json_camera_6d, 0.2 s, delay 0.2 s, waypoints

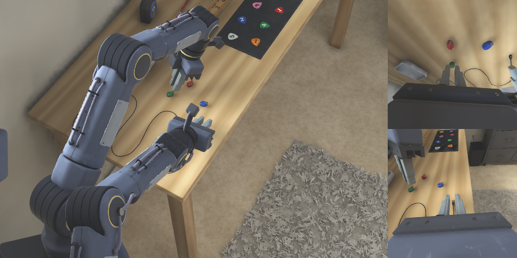R 28 -18 1555, 39 -31 87, 90 35 -27, 13. L -51 -125 1626, -32 64 70, 39 76 -51, 11. Camera 1334, -4 -54 -84
{"right": {"position": [0.028, -0.018, 1.555], "rotation": [0.215, -0.884, -0.416, 0.897, 0.347, -0.275], "gripper": 0.013}, "left": {"position": [-0.051, -0.125, 1.626], "rotation": [0.862, -0.113, 0.494, 0.393, 0.763, -0.513], "gripper": 0.011}}

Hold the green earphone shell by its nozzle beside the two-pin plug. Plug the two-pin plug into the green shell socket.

{"right": {"position": [0.028, -0.014, 1.562], "rotation": [0.214, -0.887, -0.409, 0.902, 0.340, -0.266], "gripper": 0.013}, "left": {"position": [-0.050, -0.120, 1.633], "rotation": [0.864, -0.116, 0.490, 0.392, 0.766, -0.510], "gripper": 0.011}}
